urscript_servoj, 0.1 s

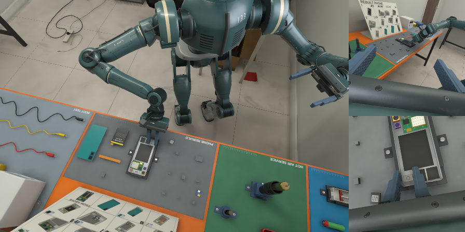R joints 53 76 -70 131 -144 79 85, 434 -351 32, 55 -26 -79, -43 -90 0, 22. L joints 26 47 1 108 -55 76 -49, 424 201 260, 13 -98 -12, -99 -13 -3, 110. Torso joints 293. Base. Camera 701 -282 797, -44 5 -90, 17 98 -2
servoj([0.9329, 1.3280, -1.2184, 2.2789, -2.5170, 1.3713, 1.4840]) # right
rq_move(204) # right
servoj([0.4606, 0.8242, 0.0219, 1.8920, -0.9528, 1.3316, -0.8566]) # left
rq_move(0) # left
set_torso([0.293])
set_base([0.000, 0.000, 0.0000])

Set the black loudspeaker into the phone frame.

servoj([0.9516, 1.3091, -1.2032, 2.2900, -2.4974, 1.4195, 1.4910]) # right
rq_move(180) # right
